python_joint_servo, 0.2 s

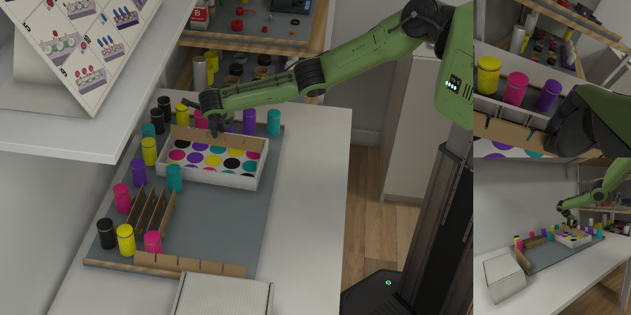R joints 29 38 42 -93 127, 393 -609 107, 10 -11 -99, -86 -50 -3, 0, tips 14 41 124, 21 54 125, 5 58 126, -10 40 66. Torso joints 837. Base. Camera 1158 640 1293, -42 -62 -66, -83 56 0
arm.servo_j([0.501, 0.666, 0.728, -1.617, 2.221])
arm.gripper.move(0.000)
arm.move_thumb(0.014, 0.041, 0.124)
arm.move_index(0.021, 0.054, 0.125)
arm.move_middle(0.005, 0.058, 0.126)
arm.move_ring(-0.010, 0.040, 0.066)
torso.move(0.837)
base.move(0.000, 0.000, 0.000)

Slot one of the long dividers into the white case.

arm.servo_j([0.522, 0.665, 0.690, -1.602, 2.212])
arm.move_thumb(0.015, 0.049, 0.121)
arm.move_index(0.021, 0.049, 0.122)
arm.move_middle(0.005, 0.057, 0.125)
